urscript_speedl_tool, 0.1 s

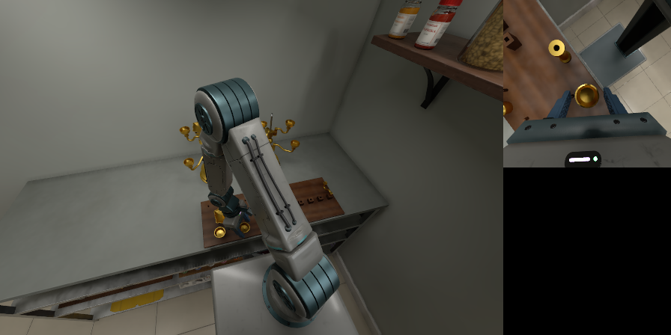R -30 737 325, 33 94 -11, -30 0 -95, 62. Base. Camera 783, 0 75 66, 100 0 0

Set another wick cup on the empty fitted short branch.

speedl(in_tool([-0.002, -0.002, 0.007, 0.00, 0.00, 0.00]), a=5)
rq_move(111)
set_base([0.000, 0.000, 0.00])
